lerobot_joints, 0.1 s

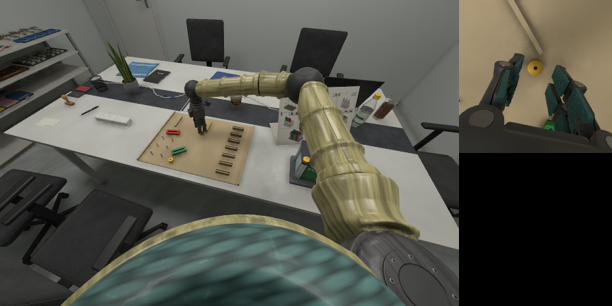R joints 92 23 73 78 -85 -74 -48, 862 -43 67, -1 0 -100, -98 -20 1, 44. Torso joints 623. Base. Head -15 51. Camera 124 -20 716, 61 -16 -78, -26 -97 0
{"j1.pos": 91.9, "j2.pos": 23.3, "j3.pos": 72.7, "j4.pos": 78.3, "j5.pos": -84.6, "j6.pos": -74.4, "j7.pos": -47.7, "grip.pos": 39, "t1.pos": 623.1, "forward.pos": 0.0, "left.pos": 0.0, "turn_left.pos": 0.0, "pan.pos": -14.9, "tilt.pos": 51.0}

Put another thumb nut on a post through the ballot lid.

{"j1.pos": 90.5, "j2.pos": 22.9, "j3.pos": 71.9, "j4.pos": 77.5, "j5.pos": -85.3, "j6.pos": -72.9, "j7.pos": -44.9, "grip.pos": 39, "t1.pos": 622.7, "forward.pos": 0.0, "left.pos": 0.0, "turn_left.pos": 0.0, "pan.pos": -14.8, "tilt.pos": 51.0}
